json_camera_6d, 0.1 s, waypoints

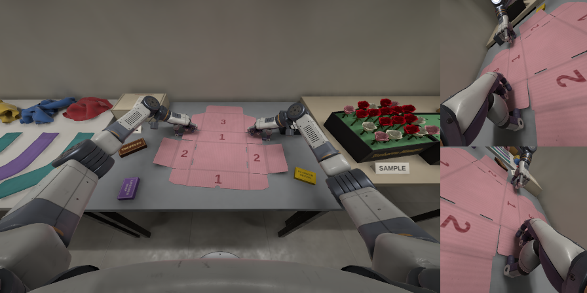R 187 -44 765, -16 59 79, -93 -35 8, 29, tips 15 16 108, 16 76 107, 6 44 74, -10 40 66, -21 39 60. L -167 -64 779, 16 61 77, -97 25 1, 29, tips 16 -16 107, 16 -76 107, 6 -44 74, -10 -40 66, -22 -39 59. Base. Head 0 50. Camera 562, 0 -65 -76
{"right": {"position": [0.187, -0.044, 0.765], "rotation": [-0.327, 0.723, -0.609, -0.932, -0.353, 0.080], "gripper": 0.029, "thumb": [0.015, 0.016, 0.108], "index": [0.016, 0.076, 0.107], "middle": [0.006, 0.044, 0.074], "ring": [-0.010, 0.040, 0.066], "little": [-0.021, 0.039, 0.060]}, "left": {"position": [-0.167, -0.064, 0.779], "rotation": [0.188, 0.750, -0.634, -0.969, 0.248, 0.006], "gripper": 0.029, "thumb": [0.016, -0.016, 0.107], "index": [0.016, -0.076, 0.107], "middle": [0.006, -0.044, 0.074], "ring": [-0.010, -0.040, 0.066], "little": [-0.022, -0.039, 0.059]}, "base": [0.000, 0.000, 0.000], "head": [0.001, 0.869]}

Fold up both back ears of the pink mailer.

{"right": {"position": [0.179, -0.050, 0.757], "rotation": [-0.334, 0.717, -0.611, -0.927, -0.368, 0.074], "gripper": 0.027, "thumb": [0.016, 0.018, 0.107], "index": [0.016, 0.076, 0.107], "middle": [0.006, 0.044, 0.075], "ring": [-0.010, 0.040, 0.067], "little": [-0.021, 0.039, 0.060]}, "left": {"position": [-0.164, -0.072, 0.769], "rotation": [0.181, 0.748, -0.638, -0.968, 0.251, 0.019], "gripper": 0.026, "thumb": [0.016, -0.018, 0.107], "index": [0.016, -0.076, 0.107], "middle": [0.006, -0.044, 0.074], "ring": [-0.010, -0.040, 0.066], "little": [-0.021, -0.039, 0.059]}, "base": [0.000, -0.001, 0.000], "head": [-0.002, 0.869]}
